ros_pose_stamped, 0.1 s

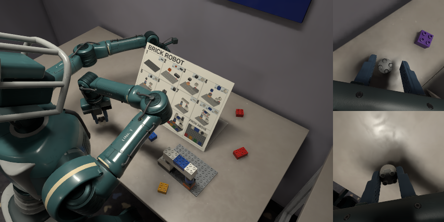R 260 123 55, 1 0 -100, 91 -41 1, 30. L 713 176 52, 40 -33 -86, -62 -78 1, 46. Base. Camera 48 -581 856, 42 52 -74, 77 -64 -2
right_pose: {position: {x: 0.2599, y: 0.1234, z: 0.0546}, orientation: {x: 0.840, y: 0.543, z: 0.002, w: 0.002}}
right_gripper: {position: 0.0303}
left_pose: {position: {x: 0.7129, y: 0.1755, z: 0.0522}, orientation: {x: 0.910, y: -0.316, z: 0.252, w: 0.094}}
left_gripper: {position: 0.0455}
base: {forward: 0.0000, left: 0.0000, turn_left: 0.000}

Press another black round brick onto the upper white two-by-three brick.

right_pose: {position: {x: 0.2695, y: 0.0787, z: 0.0779}, orientation: {x: 0.824, y: 0.567, z: 0.000, w: 0.003}}
right_gripper: {position: 0.0208}
left_pose: {position: {x: 0.7130, y: 0.1751, z: 0.0522}, orientation: {x: 0.910, y: -0.316, z: 0.252, w: 0.093}}
